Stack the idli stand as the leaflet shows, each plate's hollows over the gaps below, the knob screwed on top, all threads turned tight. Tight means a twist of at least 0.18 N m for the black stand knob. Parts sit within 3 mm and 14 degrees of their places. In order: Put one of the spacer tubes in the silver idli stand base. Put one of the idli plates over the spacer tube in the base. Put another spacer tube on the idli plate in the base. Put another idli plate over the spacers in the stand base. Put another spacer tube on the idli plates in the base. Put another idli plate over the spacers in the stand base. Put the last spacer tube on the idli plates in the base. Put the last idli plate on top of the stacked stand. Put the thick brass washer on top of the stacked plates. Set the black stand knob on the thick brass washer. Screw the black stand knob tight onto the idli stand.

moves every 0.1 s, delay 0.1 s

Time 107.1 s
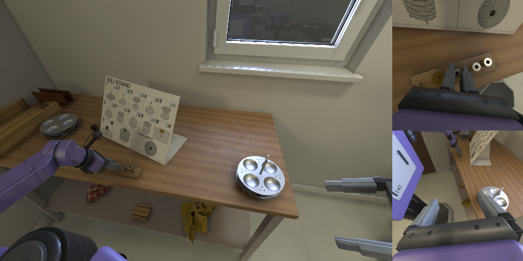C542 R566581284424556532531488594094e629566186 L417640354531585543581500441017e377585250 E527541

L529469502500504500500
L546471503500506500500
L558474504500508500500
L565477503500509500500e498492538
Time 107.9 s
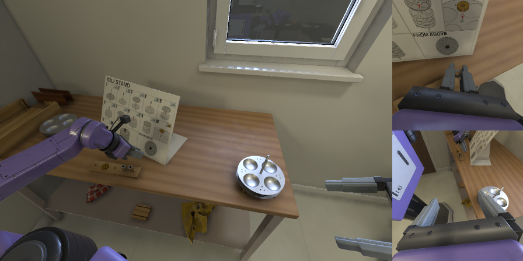C542 R566581284424556532531488594094e629566186 L449624356537585538571500430017e377582267 E527541

L570485496500509500500
L570485494500510500500
L570485493500510499500
L571485492500510499500
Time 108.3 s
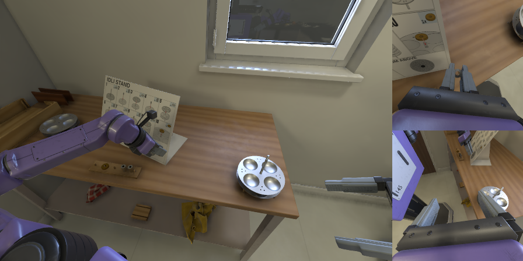C542 R566581284424556532531488594094e629566186 L471619354540585534564500423017e380579284 E527541

L571485491500509499500
L571485491501509499500
L570486489501510500500
L570485489501510500500
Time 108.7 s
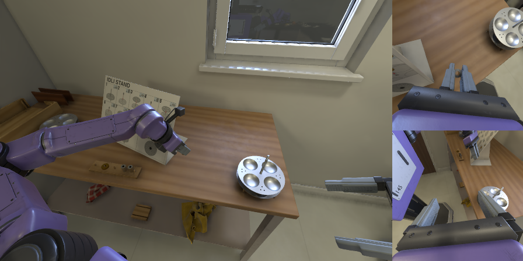C542 R566581284424556532531488594094e629566186 L494614352544585529555500417017e390575303 E527541

L570485488500510500500
L570485487500510499500e553486540
L569485486500510499500e555487535
L569484485500511499500e558489531
